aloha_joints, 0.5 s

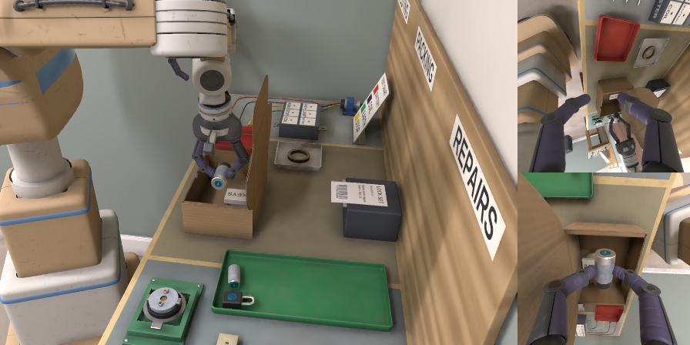R joints 96 27 -112 109 -60 -4 14, 371 -161 934, 7 16 -98, -91 40 0, 22, tips 0 -19 145, 0 20 147. L joints 74 54 -71 117 -68 1 -49, 379 192 1010, 14 -51 -85, 92 -24 30, 40, tips 0 29 146, 0 -28 146. Torso joints 575. Base. Camera 226 -957 1463, 22 80 -55, 96 -26 1
[1.299, 0.951, -1.247, 2.042, -1.187, 0.026, -0.852, 0.32, 0.000, 0.029, 0.146, 0.000, -0.028, 0.146, 1.682, 0.476, -1.962, 1.903, -1.044, -0.069, 0.242, 0.17, 0.000, -0.019, 0.145, 0.000, 0.020, 0.147, 0.575, 0.000, 0.000, 0.000]

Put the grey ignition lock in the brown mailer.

[1.299, 0.951, -1.247, 2.041, -1.187, 0.026, -0.852, 0.32, 0.000, 0.029, 0.146, 0.000, -0.028, 0.146, 1.591, 0.459, -1.995, 1.832, -0.987, -0.130, 0.177, 0.05, 0.000, -0.005, 0.139, 0.000, -0.004, 0.137, 0.575, 0.000, 0.000, 0.000]
